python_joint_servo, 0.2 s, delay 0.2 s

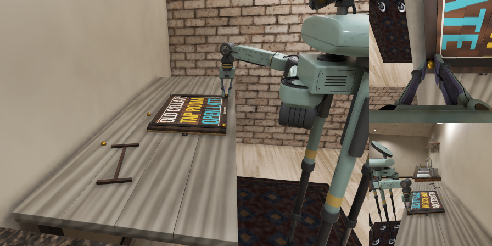R joints 105 101 -82 81 -81 99 -113, 480 -518 46, 0 0 -100, 100 0 0, 18. Torso joints 587. Base. Camera 451 808 479, 19 -89 -42, -98 -19 -4
arm.servo_j([1.838, 1.758, -1.430, 1.418, -1.406, 1.735, -1.966])
arm.gripper.move(0.018)
torso.move(0.587)
base.move(0.000, 0.000, 0.000)

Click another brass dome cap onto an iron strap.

arm.servo_j([1.836, 1.761, -1.428, 1.412, -1.401, 1.741, -1.968])
arm.gripper.move(0.040)
